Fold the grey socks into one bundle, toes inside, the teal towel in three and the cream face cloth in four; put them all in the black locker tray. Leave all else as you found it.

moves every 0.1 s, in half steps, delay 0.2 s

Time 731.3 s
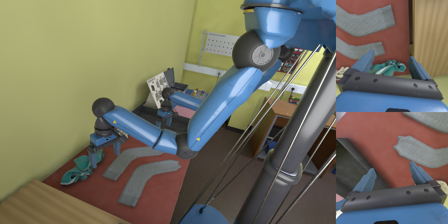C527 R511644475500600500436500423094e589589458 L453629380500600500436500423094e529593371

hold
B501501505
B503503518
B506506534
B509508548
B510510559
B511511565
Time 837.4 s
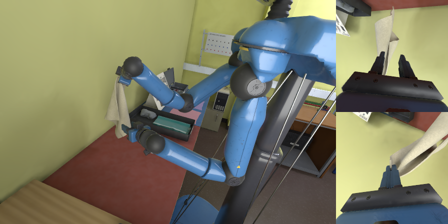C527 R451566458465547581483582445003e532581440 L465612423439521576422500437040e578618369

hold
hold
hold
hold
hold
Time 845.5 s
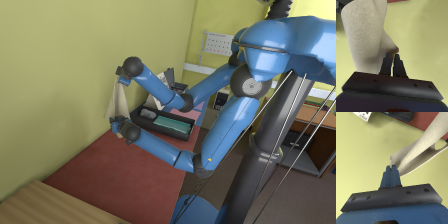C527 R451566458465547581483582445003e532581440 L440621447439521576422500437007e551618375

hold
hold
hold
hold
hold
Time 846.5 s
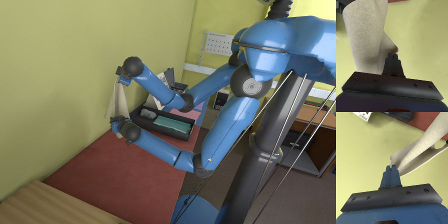C527 R451566458465547581483582445003e532581440 L440620447439521576422500437003e551618375

hold
hold
hold
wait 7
R516512509501488494500 L512482492485504505500
R531524518502478490500 L524466482470506508500
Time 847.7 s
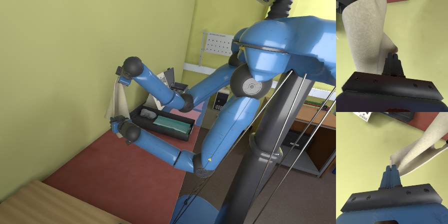C527 R451566458465547581483582445003e532581440 L440621447439521576422500437003e551618375

R538528524500474490500 L529462479464508509500
R540526524500472488500 L529462479465508511500
R538526524502472488500 L529462479465508511500
R537528522502474488500 L527464479463508511500
R535528521500474488500 L526462481463508511500
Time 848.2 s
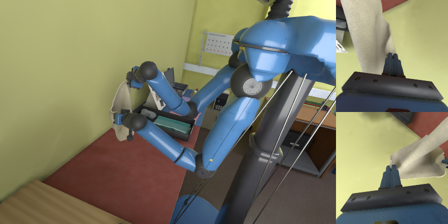C527 R459573463453551572503583444003e541593446 L447612442441537572420477445003e552618375

R537528522500474488500 L526462481465508511500
R536528523500474488500 L526466481465510511500
R536528523500472488500 L528472481464510509500
R536526523500472488500 L528478481464508509500
R537526522500474488500 L526484481463508511500
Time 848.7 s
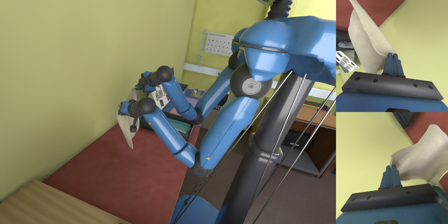C527 R469581469442556559526581448003e553605454 L454602436441553561420452464003e550618376

R537528522500474488500 L526490481463508511500
R537528522500472488500 L528492481465508511500
R537528522500472488500 L528494481465508509500
R537528522500474488500 L529496479464508509500
R536528523500474488500 L527494479463508511500
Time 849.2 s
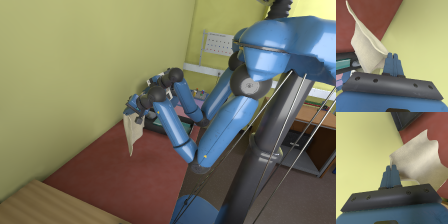C527 R479588476435563542548577458003e565612463 L462599430439566545424436489003e548617379

R536526523500474488500 L527494479465508511500
R537526522500472488500 L526496481464508509500
R535526519500474488500 L526496481465508509500
R522516513502484492500 L516496489480506506500
hold
